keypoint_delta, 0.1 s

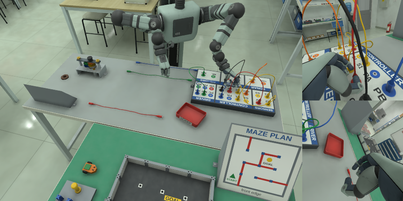R 43 742 897, 0 100 0, 26 0 -97, 14, tips 14 21 90, 14 58 91, 5 37 62, -8 34 55. L 429 857 889, -17 73 -66, -96 3 29, 10, tips 14 -24 90, 15 -55 91, 5 -37 62, -8 -34 55. Base. Camera 925, -4 73 69, 100 5 0

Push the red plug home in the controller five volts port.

R500500500499500505501500496t501500500i500500500m500500500r500500500 L499505498505499498497500501t500499501i500503500m499500500r500499500 B500500500
